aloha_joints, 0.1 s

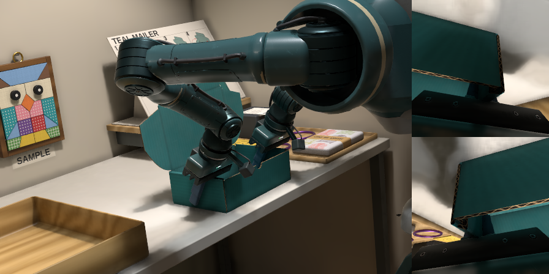R joints 78 40 -106 108 39 -64 85, 505 -150 810, 54 1 -84, -1 100 0, 9. L joints 92 24 -123 105 48 -59 102, 493 90 805, 50 0 -86, -2 100 -1, 9. Torso joints 365. Base. Camera -504 1079 1273, 67 -70 -23, -74 -67 -12
[1.614, 0.416, -2.153, 1.833, 0.843, -1.034, 1.781, 0.08, 1.367, 0.697, -1.846, 1.886, 0.686, -1.122, 1.477, 0.08, 0.365, 0.000, 0.000, 0.000]

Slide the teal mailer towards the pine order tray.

[1.567, 0.407, -2.175, 1.807, 0.759, -1.013, 1.823, 0.00, 1.328, 0.676, -1.863, 1.834, 0.671, -1.081, 1.482, 0.00, 0.361, 0.000, 0.000, 0.000]
